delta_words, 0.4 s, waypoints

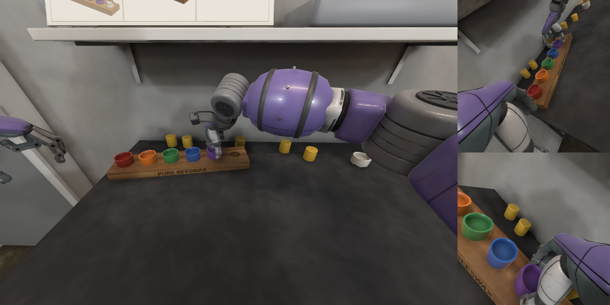R -47 283 417, 0 100 -1, -37 1 93, 43, tips 15 16 124, 24 74 126, 6 73 125, -10 43 56. L -424 213 254, 0 100 -1, -58 -1 -81, 67, tips 15 -6 125, 24 -87 125, 6 -88 125, -10 -40 66. Base. Head 0 35. Camera 335, 0 57 82, 100 0 0

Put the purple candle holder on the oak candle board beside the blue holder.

R down 4 close 14t501517497i499491498m500491498r500500500 L right 0 open 1t500500500i500500500m500501500r500500500 B500500500
